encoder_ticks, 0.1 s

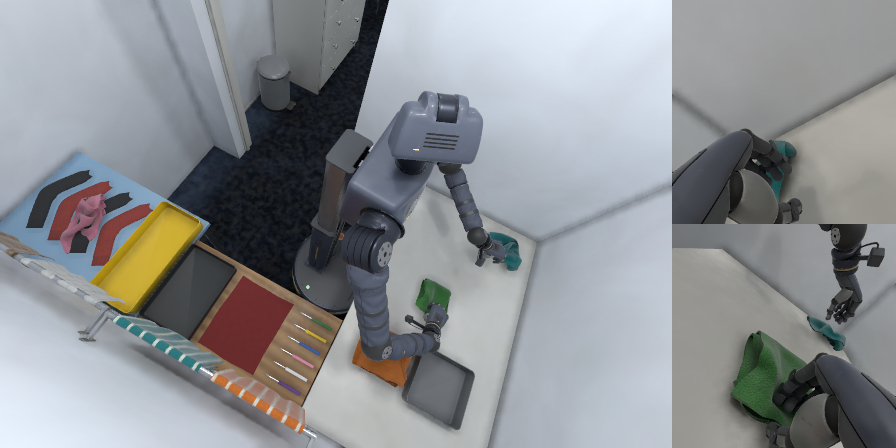R joints 35 30 -77 60 125 -37 -101, 453 -88 801, 3 26 -97, 11 96 26, 19, tips 15 25 125, 21 60 126, 4 59 125, -13 60 122, -28 60 109. L joints 21 31 -50 86 -15 -58 79, 574 232 888, 24 8 -97, -92 -31 -26, 28, tips 15 -25 125, 21 -69 125, 4 -68 125, -12 -68 122, -27 -71 109. Torso joints 890. Base. Camera 48 -497 2085, -10 38 -92, 85 51 12
2449,2389,1175,2734,3474,1625,903,19,15,25,125,21,60,126,4,59,125,-13,60,122,-28,60,109,2289,2400,1474,3031,1874,1383,2943,28,15,-25,125,21,-69,125,4,-68,125,-12,-68,122,-27,-71,109,890,0,0,2048

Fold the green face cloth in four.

2448,2383,1176,2727,3474,1623,900,8,15,31,124,21,53,125,4,54,125,-13,55,122,-28,55,109,2290,2399,1474,3030,1875,1383,2943,28,15,-25,124,21,-68,125,4,-68,125,-13,-68,122,-28,-70,109,890,0,0,2048
